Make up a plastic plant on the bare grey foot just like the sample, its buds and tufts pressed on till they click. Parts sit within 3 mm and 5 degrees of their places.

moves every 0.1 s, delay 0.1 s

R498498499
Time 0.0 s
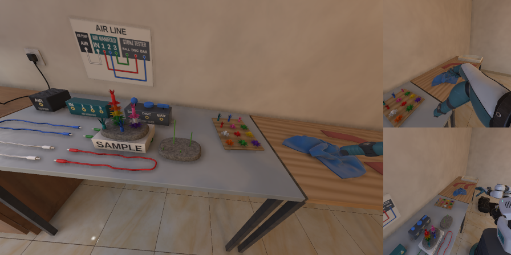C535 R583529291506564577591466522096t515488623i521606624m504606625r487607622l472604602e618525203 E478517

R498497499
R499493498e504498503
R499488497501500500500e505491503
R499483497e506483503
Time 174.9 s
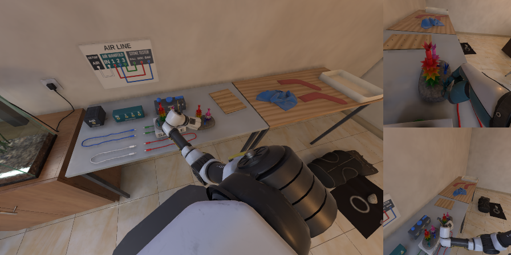C552 R508668390505587550600500490001t516534624i516557625m507544568r490541561l479540554e515630297 E460551

R500505499
hold
hold
hold
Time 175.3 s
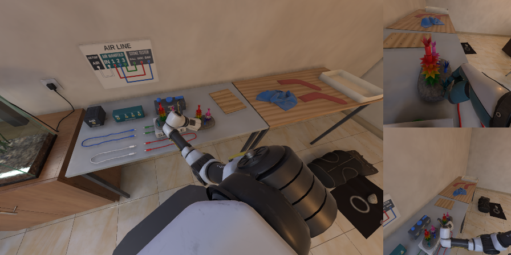C552 R508671390505587550600500490001t515534624i516558625m507544568r490541561l479540554e515630297 E460551

hold
hold
R500499499500499499500t501502499i500498499
R500499499500498499500t501500500i500499500
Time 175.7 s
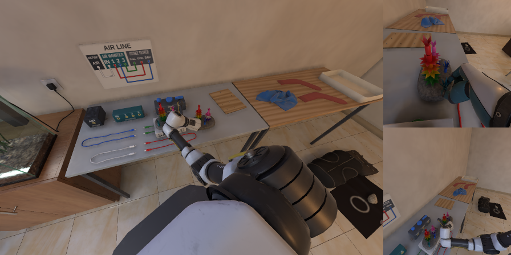C552 R508671390505587550600500491001t515535624i516558625m507544568r490541561l479540554e515630297 E460551

R500499498500499500500t500498500i500502500
R499499499501501500500t500496500i500504500
R500499499500502500500t500495500i500505500
R499498499t500497500i499505500m500500501r500500501l500500501
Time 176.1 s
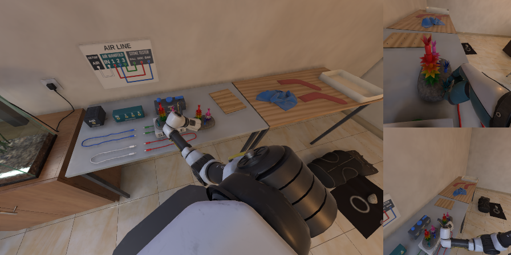C552 R508671390505587550600500491005t516532624i516560625m507544568r490541561l479540554e515630297 E460551

R500495497m500500502r500500502l500499502
R500492494m500501503r500499503l500498503
R500483488501501500500t500499500m500501503r500499503
R498474484501503500500m500500502l500500502
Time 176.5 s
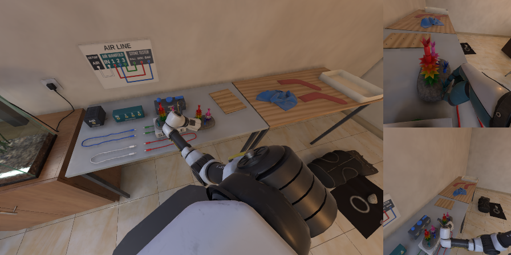C552 R508670389505587549600500490010t516529624i515565625m507544570r490540563l478539557e515630297 E460551

R497466480500505500500m499500502r500500502
R496464481500506500500m499500502l501500501
R494474496500507500500l501500501
R492486513500508500500m500500502
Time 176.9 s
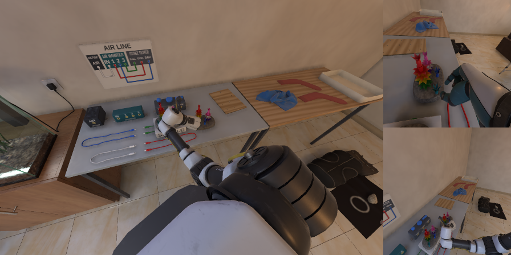C552 R507658382508586550599500484010t516529624i515565625m506544573r490540565l479539559e515631294 E460551

R490496523500509500500
R491501522500507500500
R495501513500505500500
R498499504
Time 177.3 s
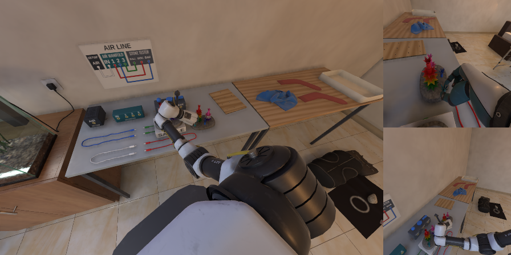C552 R504657390513587548597500474010t516529624i515565625m506544574r490540566l479539559e509625302 E460551

hold
R500498498
hold
R500501499
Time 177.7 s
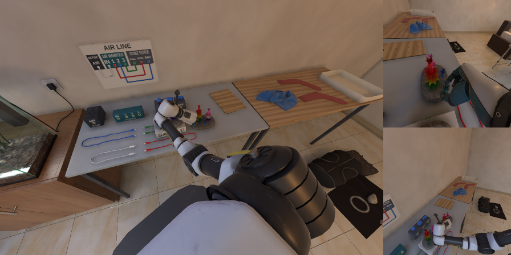C552 R504657391514587548596500473010t516529624i515565625m506544574r490540566l479539559e507624304 E460551

R499504500
R499507499
R499508499
R500508498
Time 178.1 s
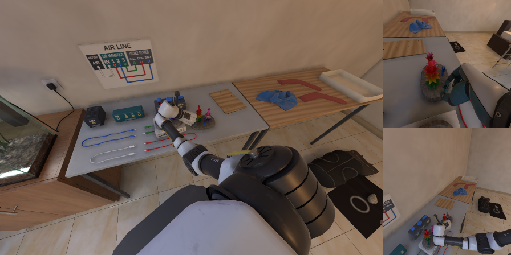C552 R504659391514587548596500473010t516529624i515565625m506544574r490540566l479539559e507624304 E460551

R500508498
R500506498
hold
hold
